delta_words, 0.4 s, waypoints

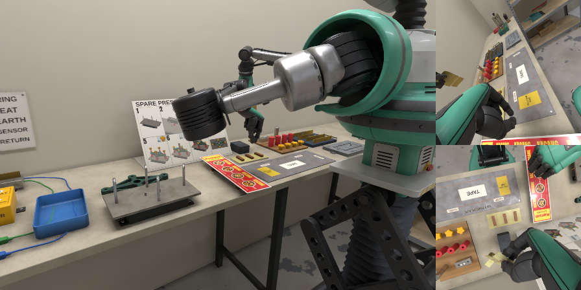R 154 164 1180, 24 64 73, -20 77 -61, 0, tips 15 40 123, 24 52 126, 5 52 125, -10 43 56, -22 42 51. L 142 269 915, 2 100 2, -66 3 -75, 0, tips 15 -37 123, 17 -54 124, 6 -44 74, -10 -40 66, -21 -39 59. Base. Camera 424, 1 31 95, 100 -3 0

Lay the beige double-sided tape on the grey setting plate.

R right 29 up 32 near 33 tipnear 2 cw 29 tipleft 1t501510497i498494498m500494497r500500500l501499501 L right 30 down 54 away 22 cw 14t499501501i499497501m500501500r500500500l500500500 B500500500
